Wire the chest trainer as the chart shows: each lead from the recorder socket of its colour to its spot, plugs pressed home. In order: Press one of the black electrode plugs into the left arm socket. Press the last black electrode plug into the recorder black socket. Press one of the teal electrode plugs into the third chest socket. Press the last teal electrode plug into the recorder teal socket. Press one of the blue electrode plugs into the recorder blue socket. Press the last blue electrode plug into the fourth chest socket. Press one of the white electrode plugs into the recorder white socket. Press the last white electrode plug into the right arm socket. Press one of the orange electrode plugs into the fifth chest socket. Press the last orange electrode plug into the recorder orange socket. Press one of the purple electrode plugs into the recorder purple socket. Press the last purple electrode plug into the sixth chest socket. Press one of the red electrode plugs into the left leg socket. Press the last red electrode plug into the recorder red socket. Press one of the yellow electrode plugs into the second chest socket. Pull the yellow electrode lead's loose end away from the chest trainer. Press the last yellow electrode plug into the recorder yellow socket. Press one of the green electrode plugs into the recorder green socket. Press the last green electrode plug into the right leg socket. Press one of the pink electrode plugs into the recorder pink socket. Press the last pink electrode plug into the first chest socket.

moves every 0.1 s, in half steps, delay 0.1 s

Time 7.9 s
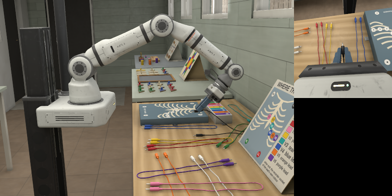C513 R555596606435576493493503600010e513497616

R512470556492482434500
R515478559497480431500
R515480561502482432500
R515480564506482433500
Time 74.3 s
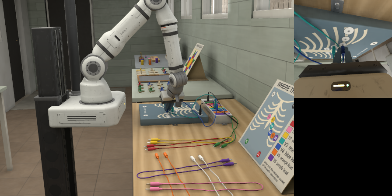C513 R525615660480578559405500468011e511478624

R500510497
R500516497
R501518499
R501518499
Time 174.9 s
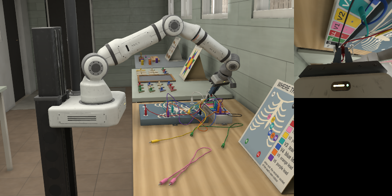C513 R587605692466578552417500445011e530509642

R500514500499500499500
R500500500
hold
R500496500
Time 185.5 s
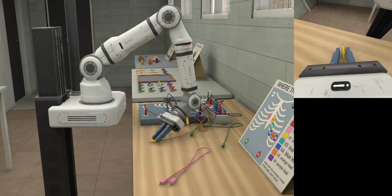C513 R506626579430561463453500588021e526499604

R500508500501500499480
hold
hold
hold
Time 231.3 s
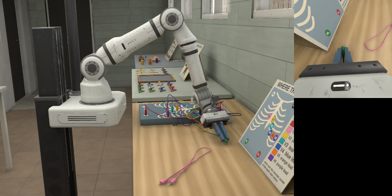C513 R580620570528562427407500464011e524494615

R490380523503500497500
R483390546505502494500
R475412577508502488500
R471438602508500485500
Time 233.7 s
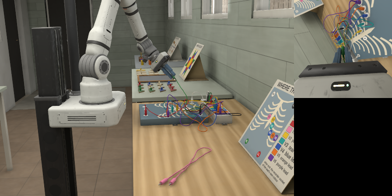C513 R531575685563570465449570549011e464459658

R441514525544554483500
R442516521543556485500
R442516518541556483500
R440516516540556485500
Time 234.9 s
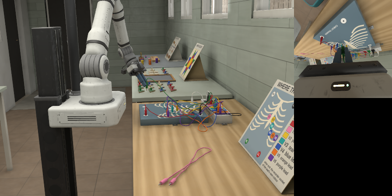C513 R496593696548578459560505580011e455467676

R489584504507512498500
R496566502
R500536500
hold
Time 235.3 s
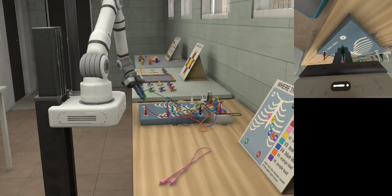C513 R493609697546578459566500575011e458476687

hold
hold
hold
hold
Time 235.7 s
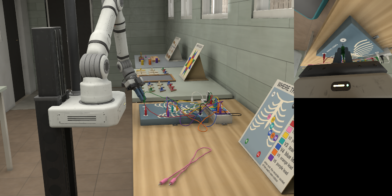C513 R494610697546579459566500575011e458476687

R500506503
R499512507
R499516507
R500516503
R500518500
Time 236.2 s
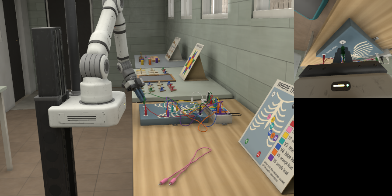C513 R493612698546579459566500575011e458478689

R500516500
R500512500501500501500
hold
R500502500501500501500
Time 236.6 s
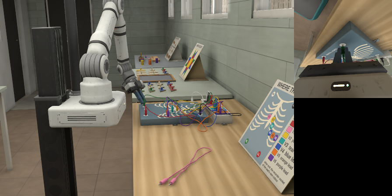C513 R494615698546579459566500575011e459480690

hold
R500504500
R500510500
R500514500
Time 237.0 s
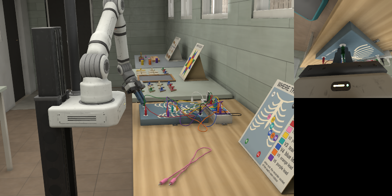C513 R494615698546579459566500575011e459480691

R500518500
R500518500
R500514500
hold
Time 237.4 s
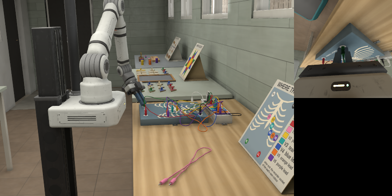C513 R494616698547578459566500575011e459481692

hold
R500506500
R500500500503500503510
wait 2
R500498500
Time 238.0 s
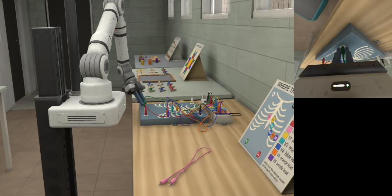C513 R494616698546579460566500575021e459481691

R497494503
R487476512
R474454523499498499500
R464430532501500499500
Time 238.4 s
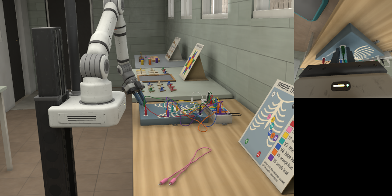C513 R492613699546579460566499575021e456478689

R463418523501498501500
R491424476491490508500
R523440419477478514500
R545460383467474522500
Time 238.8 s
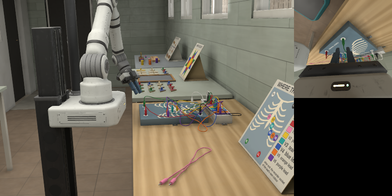C513 R488598699546579459562504578021e453467677

R546470373463474526500
R545478371462476528500
R543482370464478529500
R542484369466482532500
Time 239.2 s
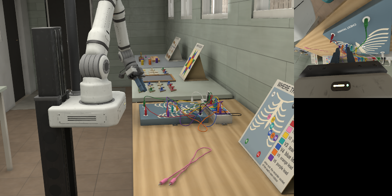C513 R497592673540576448543534583021e460462665

R539484369467486535500
R538486370471490536500
R535488370474492538500
R532490371478496540500
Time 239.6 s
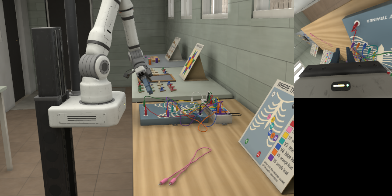C513 R505589647527572436524560577021e469459654

R529492371483498541500
R529494371488500540500
R526496371491502540500
R523498371494502540500
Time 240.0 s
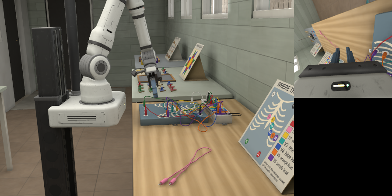C513 R511587620507570429503571570021e479459641

R523500371497502540500
R523502371500500540500
R522504373502500540500
R521506374507496538500
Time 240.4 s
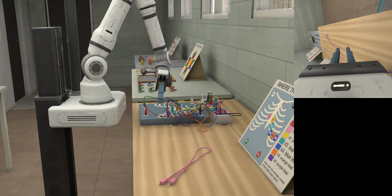C513 R516587593486569429484570570021e488461627

R519508373508494536500
R518510371509492538500
R518512371511490536500
R515514372514486536500
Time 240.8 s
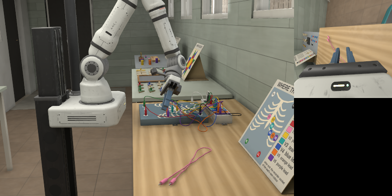C513 R519589567470567433464557574021e496466611

R512518372514484536500
R511520370514482536500
R511522370515480535500
R506524372516478533500
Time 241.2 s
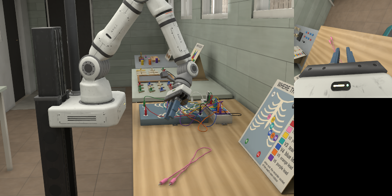C513 R521593541460566436443537574021e501473594

R505528374518476534500
R504538378516476533500
R501550384514478529500
R497566401511482523500
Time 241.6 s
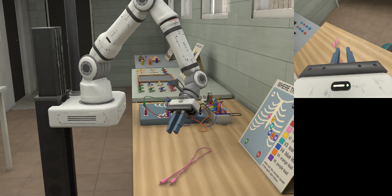C513 R521599516454564438427513567021e505484578

R495578421508486518500
R495576448505490512500
R497564470
R499538489
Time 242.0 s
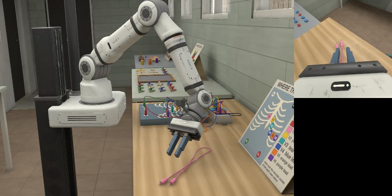C513 R520614502452562438421499561021e509498568

R500516497
hold
hold
R491508484
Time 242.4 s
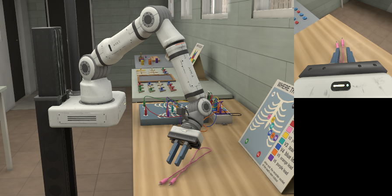C513 R520617501452562437420500560021e510499567

R478516467
R467524452
R467528450
R474532461
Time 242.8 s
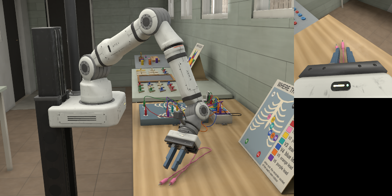C513 R515621494452562437420500560021e507503561

R483534477
R494526489
R497522495500500500479
hold
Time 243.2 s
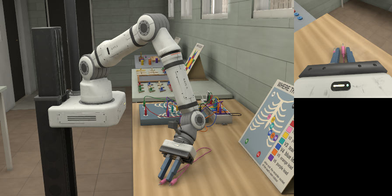C513 R512626490452562437420500561021e507508557

hold
hold
hold
hold
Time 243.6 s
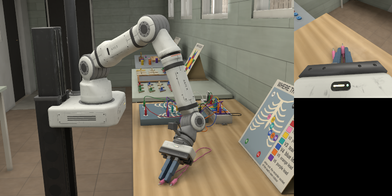C513 R512626490452561437421500561011e507508557

hold
hold
R501478499
R501446499
R502406504
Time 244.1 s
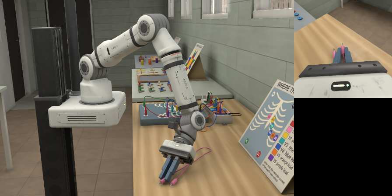C513 R512622490453562437420500560010e506504559

R504386517500500497500
R512380535498500493500
R520388555496500486500
R531410583494498479500
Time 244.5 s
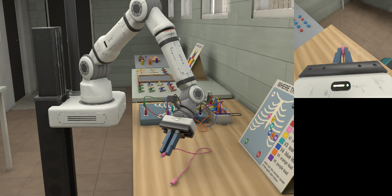C513 R515599496456563436420505560010e499485570

R537436603494498473500
R544458616495498469500
R548470620495498466500
R550478624496496465500
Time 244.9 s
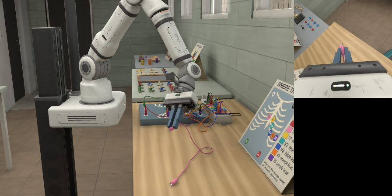C513 R524588519472568432422525557010e494471587

R550480624499496465500
R549482626502496462500
R550484624505496461500
R550486627508496461500
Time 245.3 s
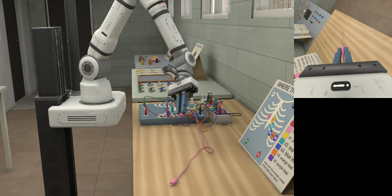C513 R534584544492572431429545555010e489463602

R552486629510498461500
R552488629513498461500
R552490629515496462500
R552492629519496463500
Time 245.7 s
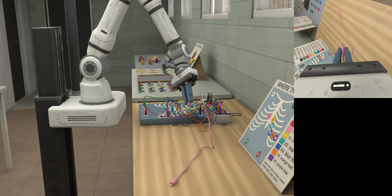C513 R544581570514576437442558557010e483458614

R552492629521498465500
R552492629523500465500
R552494631526500467500
R552496631529502470500
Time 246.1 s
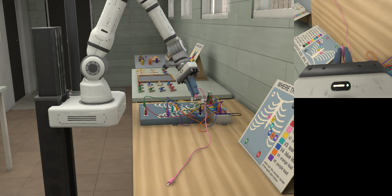C513 R555579597533579449457561566010e479457623

R552498631531502471500
R550500630532504473500
R549500632533504475500
R549500634536506478500
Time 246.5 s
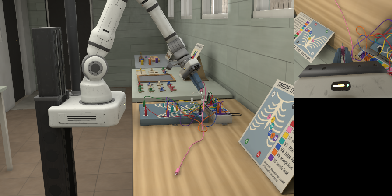C513 R564579623547581465470553580010e480457630

R549502634536508481500
R548506633539508484500
R549506632539508484500
R548506630539510486500
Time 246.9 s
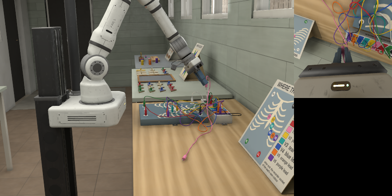C513 R574579650556581482481534592010e484460638

R546508632539512489500
R545518628541512490500
R543532618536510492500
R534554594528508495500
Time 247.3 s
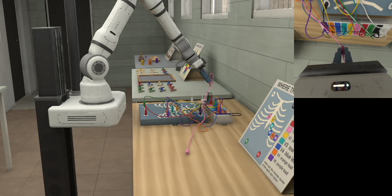C513 R583583675561579498490510599010e491467647

R524572567520508496500
R515586537513504498500
R507590517
R503576505504500501500
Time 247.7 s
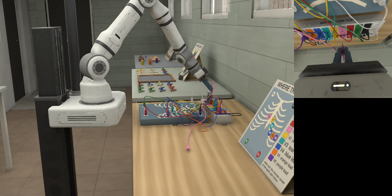C513 R586599685562578503494500600010e501477655

R502554504
R500528500503500500500
hold
R499502499
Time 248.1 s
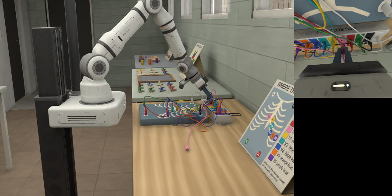C513 R586607685562578505494499600010e505481657

hold
R501502501
R504508498
R505516497
R505518497
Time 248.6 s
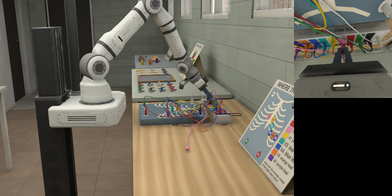C513 R586608685562578505494499600010e506483657

R503516500
R500516500
R500518500
R500512500
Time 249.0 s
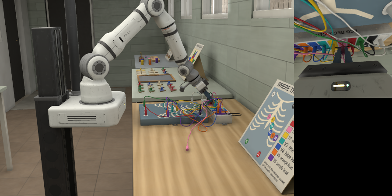C513 R587611685562578505494498600010e508485658

hold
R500504500
hold
R500504500
R500510500
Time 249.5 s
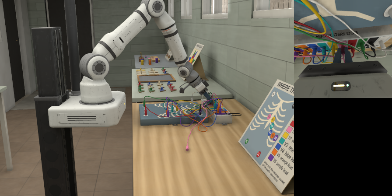C513 R587612685562578505494499600010e508485658

R500516500
R500520500
R500520500
R500520500
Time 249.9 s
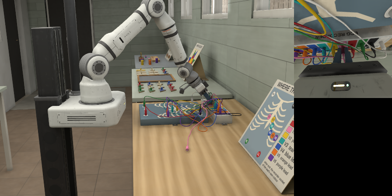C513 R587613685563578505494498600010e509486658

hold
hold
R500516500
R500520500
